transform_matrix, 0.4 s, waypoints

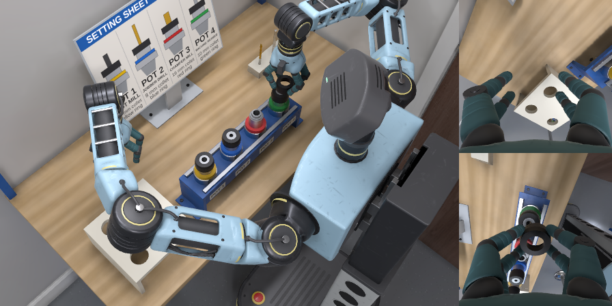R 326 -185 235, -1 -1 -100, -98 -17 1, 30, tips 19 -23 130, 19 23 131, -19 23 130, -19 -24 131. L 537 229 203, 0 0 -100, -83 -56 0, 70, tips 19 43 131, 19 -43 131, -19 -43 131, -19 43 131. Base. Camera -91 585 1301, 32 -41 -86, -78 -62 0
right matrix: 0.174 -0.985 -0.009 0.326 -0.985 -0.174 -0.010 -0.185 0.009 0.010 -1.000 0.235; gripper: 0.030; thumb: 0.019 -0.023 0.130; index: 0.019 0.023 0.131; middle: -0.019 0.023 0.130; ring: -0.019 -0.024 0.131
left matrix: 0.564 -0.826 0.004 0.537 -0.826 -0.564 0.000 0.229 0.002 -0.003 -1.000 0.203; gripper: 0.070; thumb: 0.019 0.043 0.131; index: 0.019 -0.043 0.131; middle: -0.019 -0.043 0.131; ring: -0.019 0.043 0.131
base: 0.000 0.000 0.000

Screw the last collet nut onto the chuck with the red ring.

right matrix: 0.756 -0.655 -0.008 0.349 -0.655 -0.756 -0.002 -0.094 -0.005 0.006 -1.000 0.215; gripper: 0.015; thumb: 0.019 -0.015 0.128; index: 0.019 0.008 0.126; middle: -0.019 0.009 0.126; ring: -0.019 -0.008 0.126
left matrix: 0.564 -0.826 0.003 0.537 -0.826 -0.564 -0.001 0.230 0.003 -0.002 -1.000 0.202; gripper: 0.069; middle: -0.019 -0.044 0.131
